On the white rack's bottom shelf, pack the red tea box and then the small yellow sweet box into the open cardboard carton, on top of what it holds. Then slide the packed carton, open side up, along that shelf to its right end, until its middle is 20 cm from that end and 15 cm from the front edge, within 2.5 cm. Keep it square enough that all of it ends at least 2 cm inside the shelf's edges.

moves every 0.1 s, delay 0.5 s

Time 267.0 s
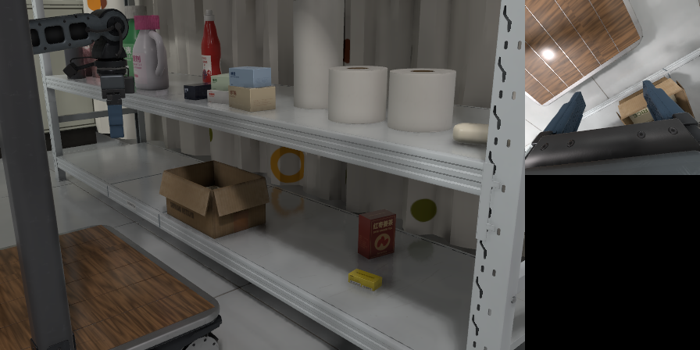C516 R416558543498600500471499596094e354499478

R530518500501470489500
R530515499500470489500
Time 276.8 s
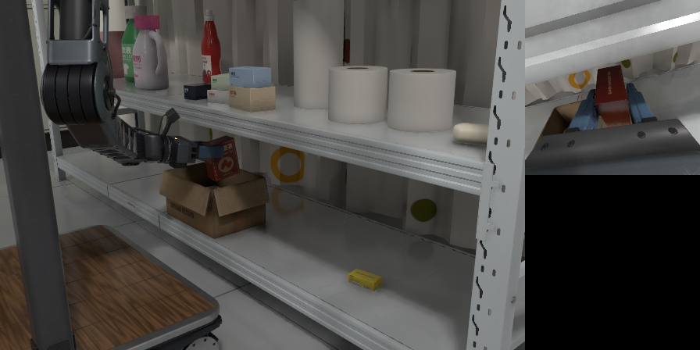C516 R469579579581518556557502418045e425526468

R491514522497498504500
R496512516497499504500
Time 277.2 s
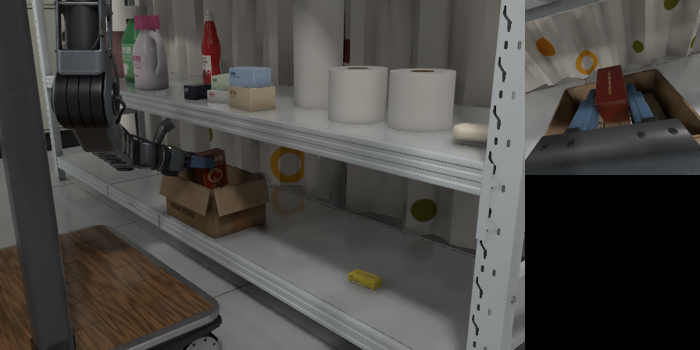C516 R460590591577525559560501420045e424530479

hold
R500499499
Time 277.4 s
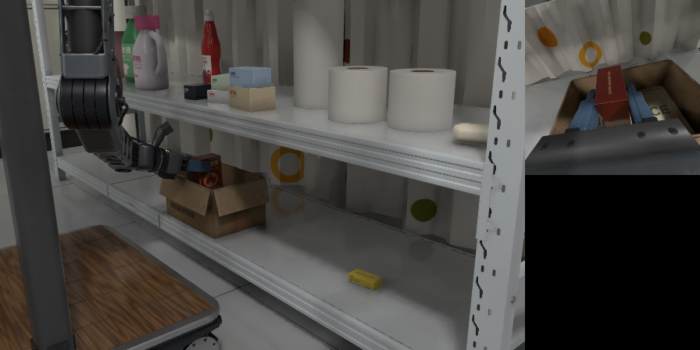C516 R457594596575529559562500421045e423531485

R500498500500500500500
hold
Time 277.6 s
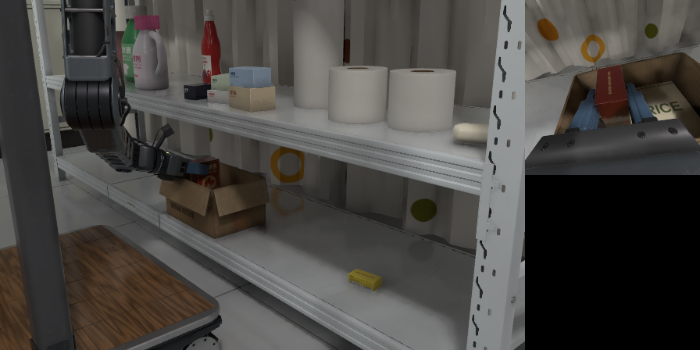C516 R456597600574533559562500422045e423532489

hold
R499501499
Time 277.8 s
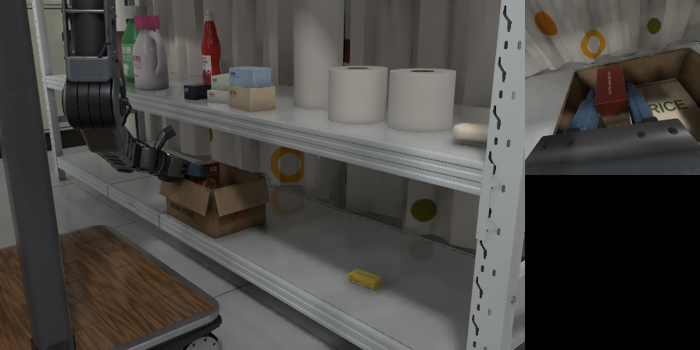C516 R456599601573535559563500422045e423532490

R500503499500500500531
hold
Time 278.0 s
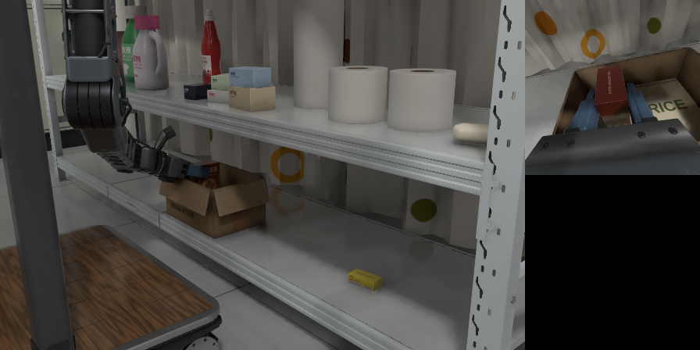C516 R456599601573535559563500422045e423532490

hold
hold
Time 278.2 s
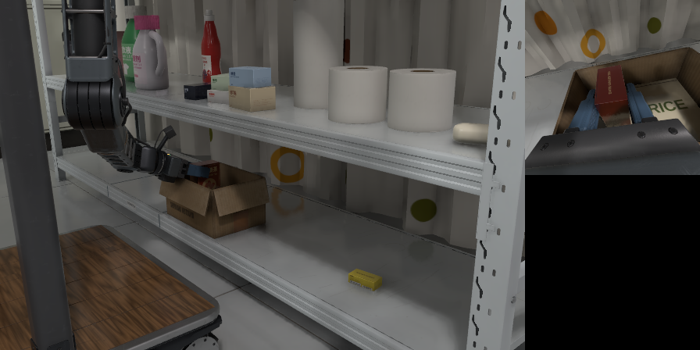C516 R456599601573535559563500422045e423532490

hold
R500499501
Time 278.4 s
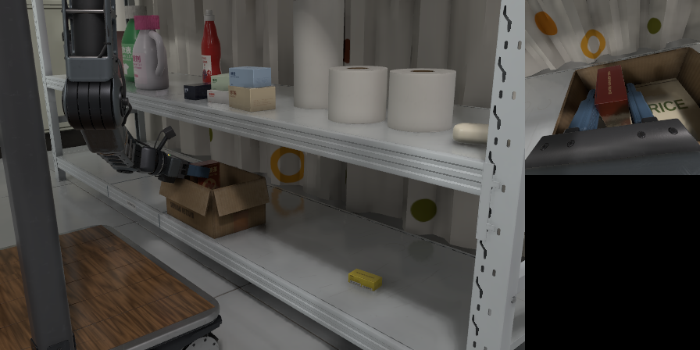C516 R456599601573534559563500422045e423532490

hold
hold
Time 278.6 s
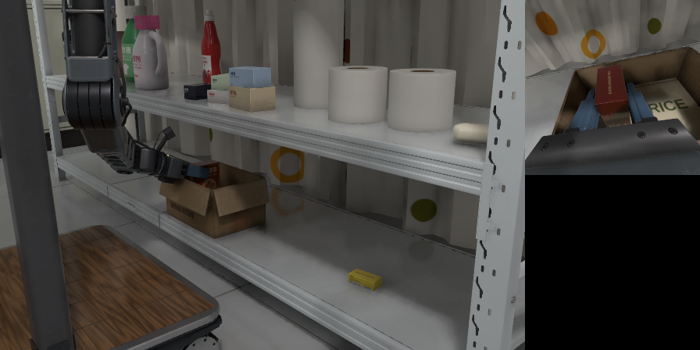C516 R456599601573534559563500422045e423532491

R499496499
R494486494503501498500
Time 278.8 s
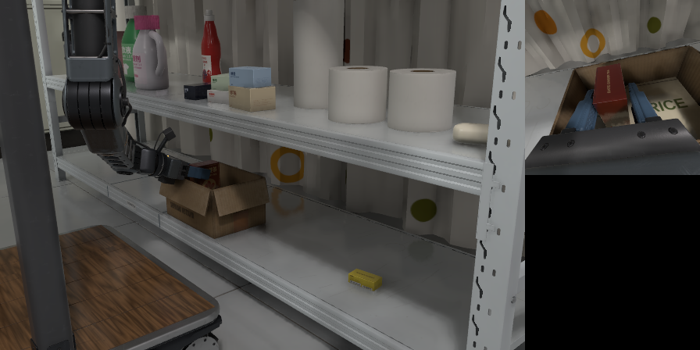C516 R456600601573535559563500422056e423532491

R490476488506502496500
R490474485507503496500
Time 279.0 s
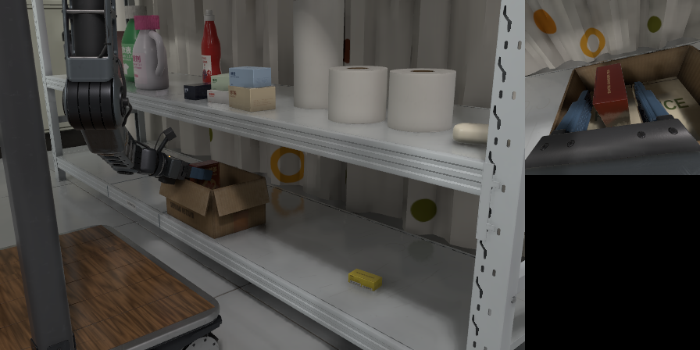C516 R456600601573535559563500422074e423532491

R494476484506504498500
R501481481504506501500
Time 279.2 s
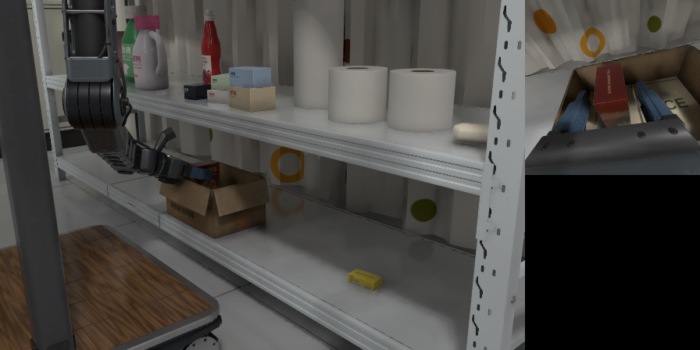C516 R456600601573535559563500422076e423532491

R508487476502507503500
R517494468501509504500
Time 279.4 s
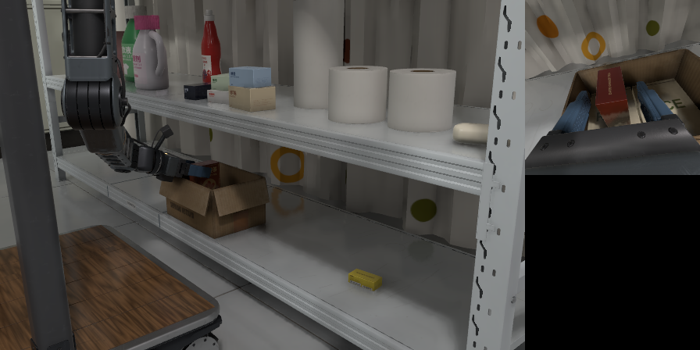C516 R455596599574532559562501422076e423532489

R524499461500512505500
R528501457500513506500
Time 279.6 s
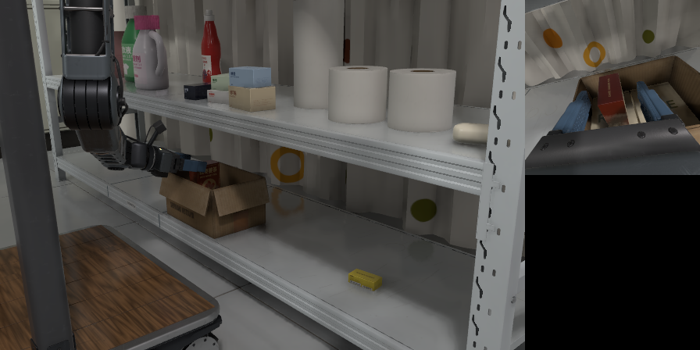C516 R453592597576528559561503421076e423531486

R531503454500513506500
R532504453500514505500
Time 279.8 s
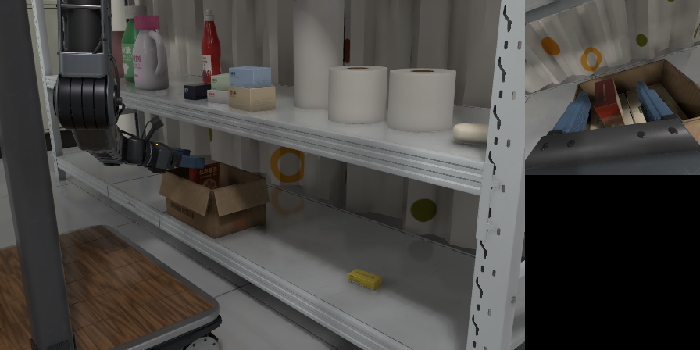C516 R454587592578527556556507418076e423530482

R532505454500514504500
R531507455500513504500
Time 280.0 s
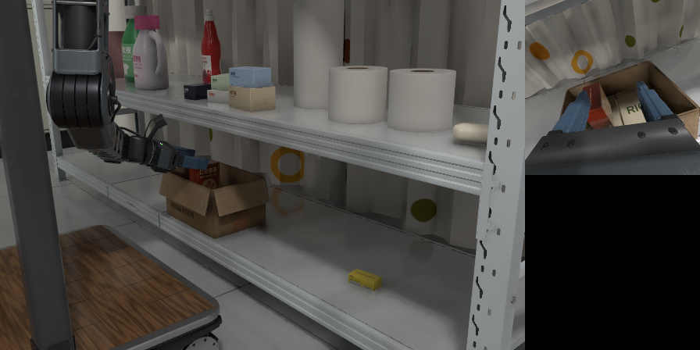C516 R458587584581530550550509414076e422529477

R531511455500513504500e497494489
R531515457499514504500e498497495
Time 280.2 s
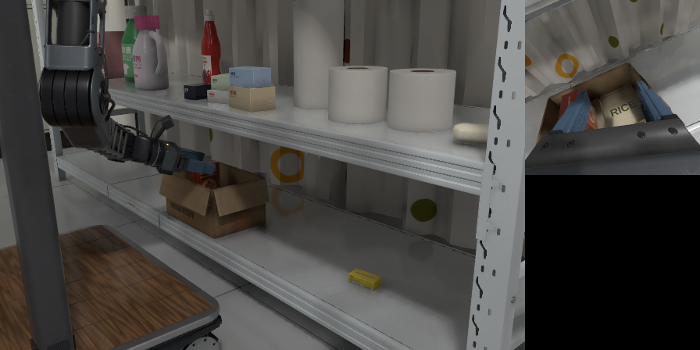C516 R465587574584534542540511409076e421527472

R531518459499513504500
R533520462499513504500
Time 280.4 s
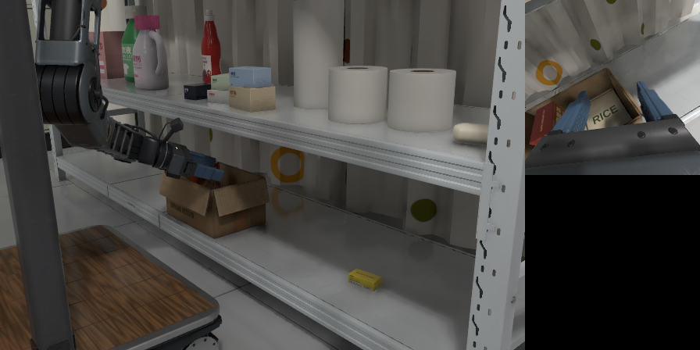C516 R470588567586537535533512406076e419525467

R535521465498513504500
R537520467497513504500
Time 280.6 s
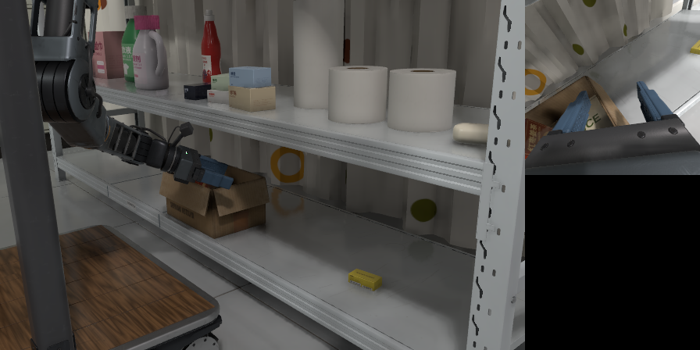C516 R477590557588540526523513403076e418524463

R538518467497513505500
R540516469498513505500
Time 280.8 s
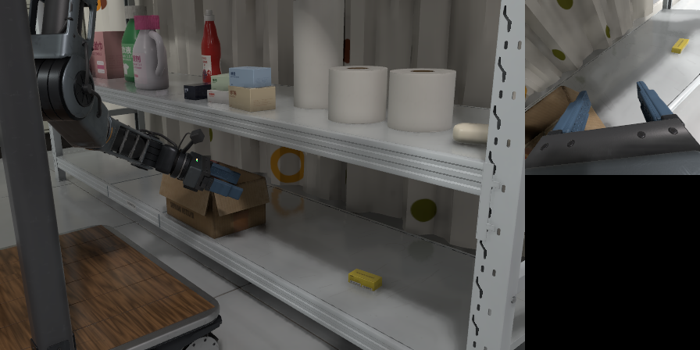C516 R486595545589543514510512401076e417523462

R541515470498512504500
R541514469498512503500
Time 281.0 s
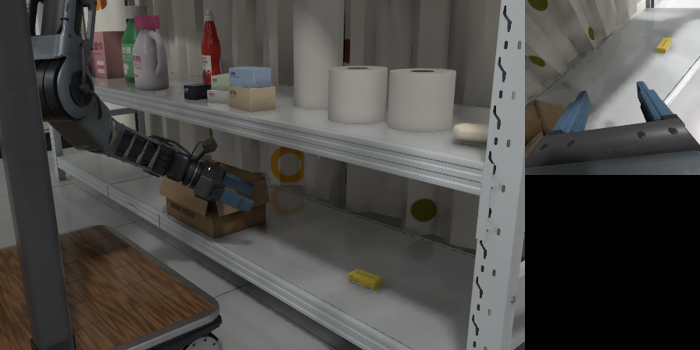C516 R494600537589546505500512401076e417523463

R540513469498513503500
R539512470498512503500
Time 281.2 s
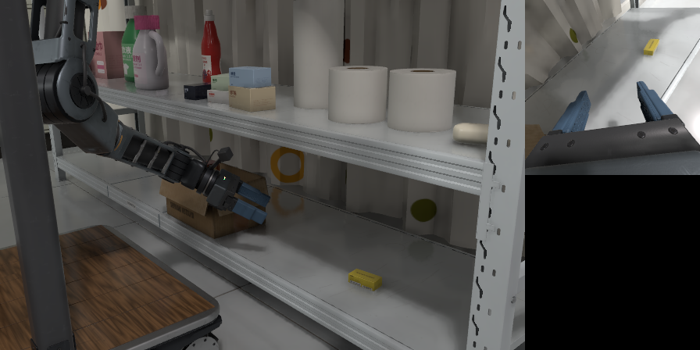C516 R503604530587549495489509401076e417525466

R537511471498511503500
R533508473499509502500
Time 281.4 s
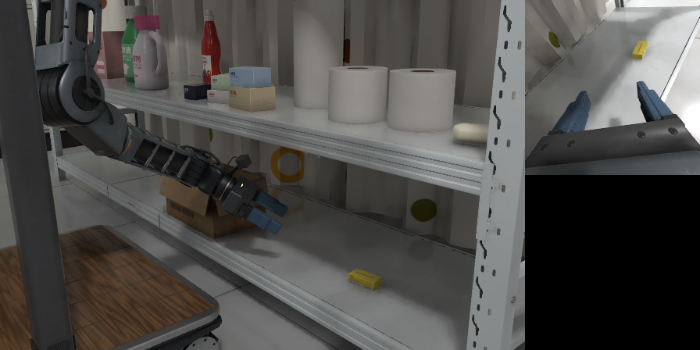C516 R512608523584552486480507402076e418527470

R528506477499507502500
R523504480499505501500
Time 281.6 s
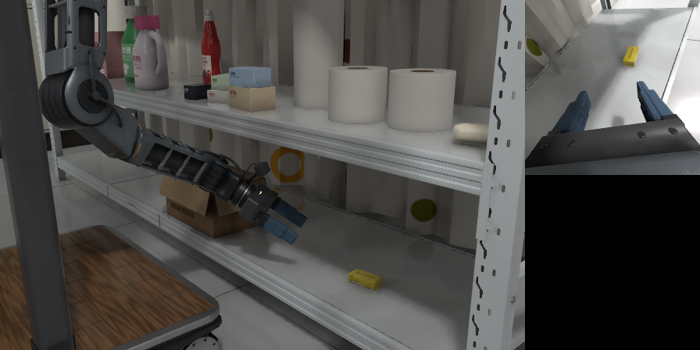C516 R519611518582553480473505404076e420529476

R518502485499504501500
R510500492
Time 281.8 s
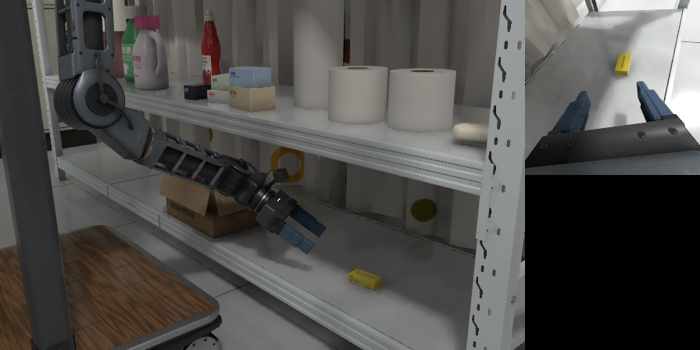C516 R530615510578555469462503408076e423531484

R503498498
hold
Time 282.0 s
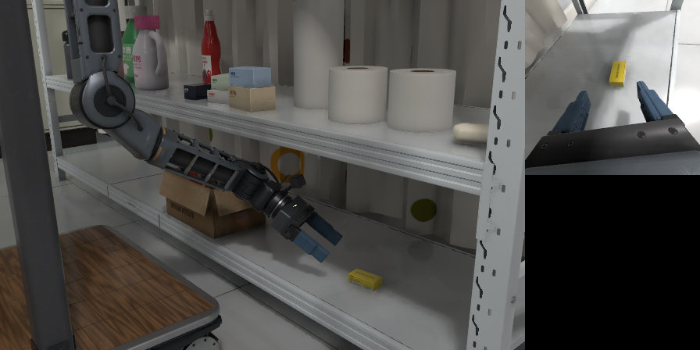C516 R537617504575556464456501410076e426532491

hold
hold
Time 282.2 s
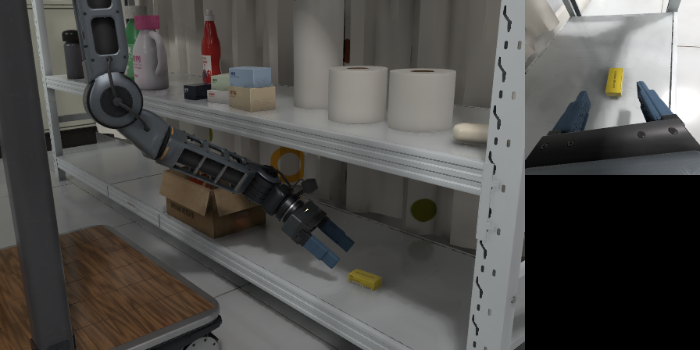C516 R541618500573556461452500412076e429533498

hold
R508505496502498503500
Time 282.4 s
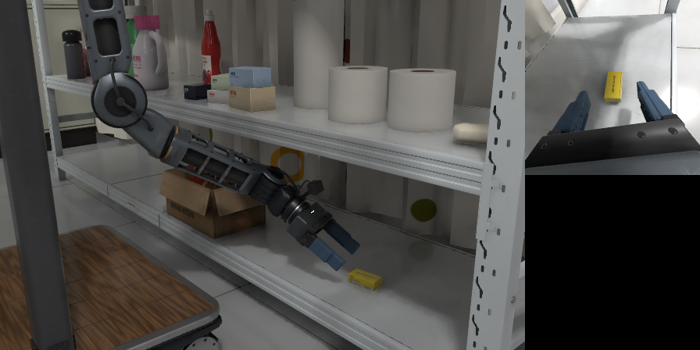C516 R543619499572557460451500413076e431533502

R516512492503495506500
R517514490504495507500
R516514490504495506460
